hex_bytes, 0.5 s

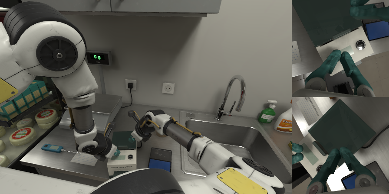R -55 495 470, -49 83 27, 46 -1 89, 0. L -118 502 401, 32 85 42, 80 0 -60, 0. Camera 1543, 1 50 87, 100 -1 0

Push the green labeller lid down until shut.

7A67744238027FF7F87617CB694460805807804000
